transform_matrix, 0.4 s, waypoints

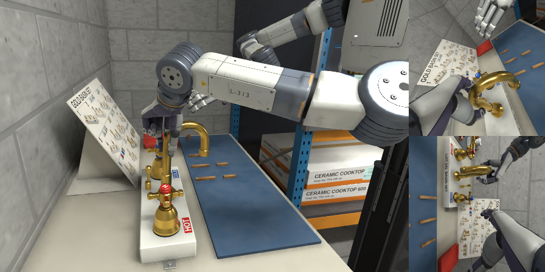R 496 -209 211, 42 -57 -71, 82 57 3, 96, tips 15 -30 113, 21 123 113, 4 124 114, -13 124 110, -29 118 91. L 642 12 173, 5 1 -100, -26 97 -1, 25, tips 15 -25 124, 23 -66 125, 6 -65 125, -10 -40 66, -22 -39 60. Base. Camera 680 586 416, -20 -92 -35, -98 21 2
right matrix: -0.393 0.819 0.419 0.496 0.593 0.573 -0.565 -0.209 -0.703 0.026 -0.711 0.211; gripper: 0.096; thumb: 0.015 -0.030 0.113; index: 0.021 0.123 0.113; middle: 0.004 0.124 0.114; ring: -0.013 0.124 0.110; little: -0.029 0.118 0.091
left matrix: -0.964 -0.259 0.050 0.642 -0.260 0.966 0.005 0.012 -0.050 -0.008 -0.999 0.173; gripper: 0.025; thumb: 0.015 -0.025 0.124; index: 0.023 -0.066 0.125; middle: 0.006 -0.065 0.125; ring: -0.010 -0.040 0.066; little: -0.022 -0.039 0.060
base: 0.000 0.000 0.000

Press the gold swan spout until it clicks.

right index: 0.021 0.123 0.112; middle: 0.004 0.124 0.113; ring: -0.013 0.123 0.111; little: -0.029 0.120 0.090
left matrix: -0.966 -0.255 0.049 0.642 -0.255 0.967 0.004 0.012 -0.049 -0.008 -0.999 0.173; gripper: 0.012; thumb: 0.015 -0.031 0.124; index: 0.023 -0.058 0.125; middle: 0.006 -0.057 0.125
base: 0.000 0.000 0.001
